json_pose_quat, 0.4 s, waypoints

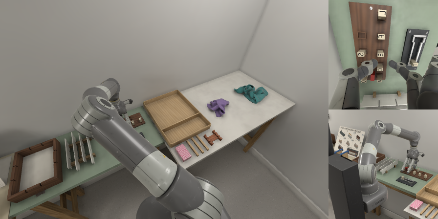R 690 141 940, -7 -1 -100, -99 -10 7, 30, tips 0 -28 176, 30 125 157, 0 25 178, -30 123 158. Camera 14 125 1702, 64 -27 -72, -39 -92 0
{"arm": {"position": [0.690, 0.141, 0.940], "rotation": [0.029, 0.743, -0.669, -0.023], "gripper": 0.030, "thumb": [0.000, -0.028, 0.176], "index": [0.030, 0.125, 0.157], "middle": [0.000, 0.025, 0.178], "ring": [-0.030, 0.123, 0.158]}}

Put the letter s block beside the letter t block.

{"arm": {"position": [0.756, 0.136, 0.933], "rotation": [0.023, 0.744, -0.668, -0.021], "ring": [-0.030, 0.125, 0.157]}}
